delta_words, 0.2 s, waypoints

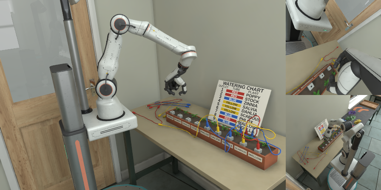R 170 519 1436, 21 97 8, -79 12 60, 15, tips 25 41 155, 25 93 156, 9 62 105, -14 57 94, -30 56 85. Base. Camera 1558, -3 33 94, 100 10 0

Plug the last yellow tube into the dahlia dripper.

R left 40 down 30 away 100 tipnear 12 ccw 2 tipleft 6 close 1t500500500i500500500m500500499r500500500l500500500 B499500500
